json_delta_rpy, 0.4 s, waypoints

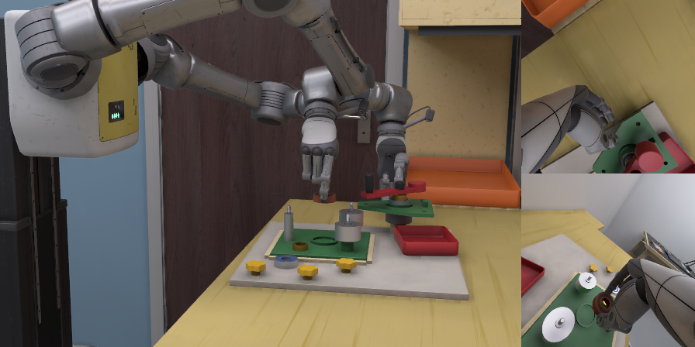R 546 -12 124, 0 -2 -100, 0 -100 2, 24, tips 14 21 134, 17 75 135, 7 48 72, -11 45 64. L 691 214 76, 4 -85 -53, 3 -53 85, 24, tips 15 -30 135, 26 -70 135, 7 -71 136, -11 -44 71. Base. Camera 675 -1395 411, -18 97 -18, 98 18 0

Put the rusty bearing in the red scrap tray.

{"right": {"position": {"x": 0.4, "y": 0.6, "z": 2.2}, "rotation": {"roll": -0.1, "pitch": 0.2, "yaw": 0.0}, "grip": 0.08, "thumb": {"thumb_x": 2.0, "thumb_y": 30.0, "thumb_z": -8.0}, "index": {"index_x": 3.2, "index_y": -29.1, "index_z": -10.1}, "middle": {"middle_x": 0.0, "middle_y": 0.1, "middle_z": -1.3}, "ring": {"ring_x": 0.0, "ring_y": 0.6, "ring_z": -1.4}}, "left": {"position": {"x": 0.5, "y": -0.1, "z": -0.3}, "thumb": {"thumb_x": 0.2, "thumb_y": 0.0, "thumb_z": -0.8}, "index": {"index_x": 0.0, "index_y": -0.1, "index_z": 0.0}, "middle": {"middle_x": 0.0, "middle_y": 0.1, "middle_z": 0.0}, "ring": {"ring_x": 0.0, "ring_y": -0.3, "ring_z": -0.4}}, "base": {"forward": 0.2, "left": 0.1, "turn_left": 0.0}}
